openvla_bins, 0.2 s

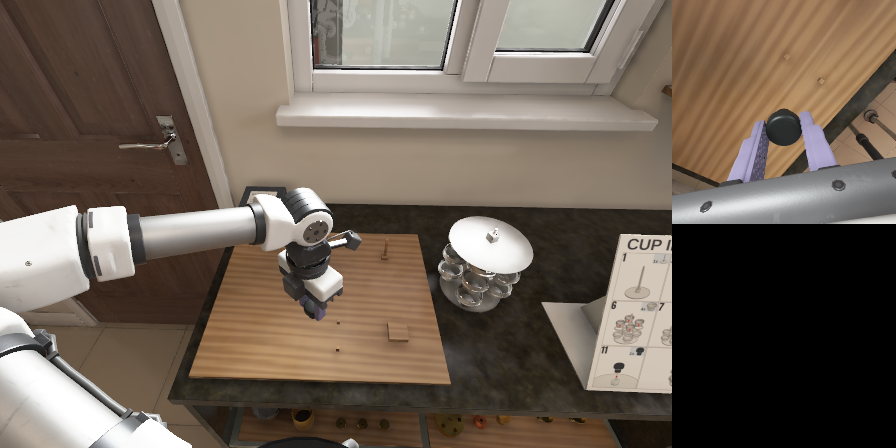R -44 154 601, 0 73 68, 71 48 -51, 32. Base. Head -15 43. Camera 640, 0 -73 -68

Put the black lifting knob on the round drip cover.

154 115 128 129 107 109 1 128 128 128 128 128
